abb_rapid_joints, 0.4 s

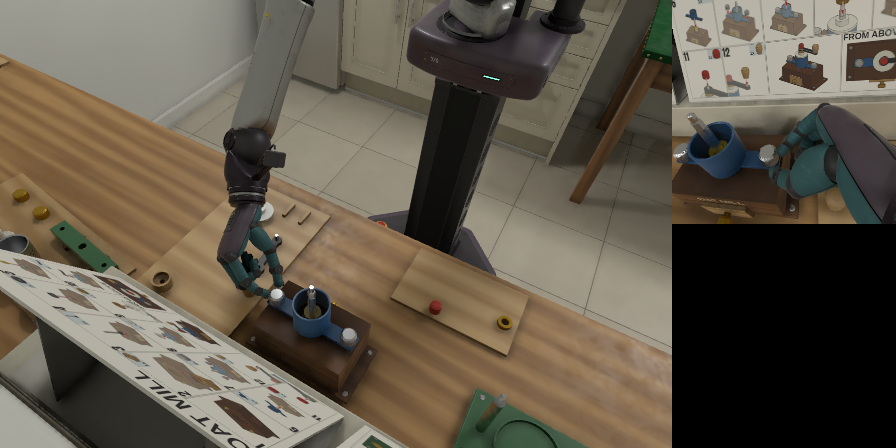R joints 36 73 22 76 -102 -29 102, 687 -58 104, 12 70 -71, 99 -17 0, 5, tips 15 31 124, 16 59 125, 6 44 74, -10 40 66, -21 39 59. Torso joints 797. Base. Camera 1005 242 730, -58 -33 -74, -52 85 3
MoveAbsJ [35.9,72.7,22.4,76.2,-102.3,-29.1,102.1], vmax, fine, tool0;
g_MoveTo 5.4;
Set_thumb [15.1,31.1,124.3];
Set_index [15.7,59.3,124.6];
Set_middle [6.3,43.7,74.1];
Set_ring [-9.8,40.2,65.9];
Set_little [-21.2,39.2,59.3];
Set_torso [797.2];
Set_base [0.0,0.0,0.0];

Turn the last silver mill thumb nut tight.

MoveAbsJ [33.4,73.7,23.4,73.9,-102.7,-27.0,104.1], vmax, fine, tool0;
g_MoveTo 6.4;
Set_thumb [15.2,31.1,124.8];
Set_index [14.9,60.5,125.1];
Set_middle [6.1,44.0,73.7];
Set_ring [-9.8,40.2,66.0];
Set_little [-20.9,39.2,59.5];
Set_base [-0.1,0.0,0.0];
